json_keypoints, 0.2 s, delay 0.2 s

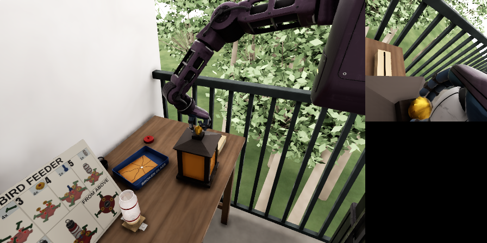R 452 -156 996, 0 0 -100, -58 -82 0, 34, tips 13 16 105, 20 63 105, 5 63 105, -8 34 55, -18 33 50. Base. Camera 131 436 1450, 47 -71 -53, -84 -54 -4
{"arm": {"points": [452.7, -155.8, 1115.8, 468.0, -133.5, 995.9, 436.8, -177.5, 995.8], "thumb": [12.7, 16.1, 104.7], "index": [19.7, 62.7, 105.3], "middle": [5.3, 62.7, 105.1], "ring": [-8.1, 33.6, 55.5], "little": [-17.7, 32.7, 50.0]}, "base": [0.0, 0.0, 0.000]}

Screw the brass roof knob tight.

{"arm": {"points": [452.5, -155.9, 1115.2, 444.8, -129.7, 995.3, 459.3, -182.1, 995.2], "thumb": [12.8, 16.2, 104.7], "index": [19.9, 62.8, 105.4], "middle": [5.3, 62.6, 105.1], "ring": [-8.1, 33.7, 55.5], "little": [-17.5, 32.6, 50.1]}}
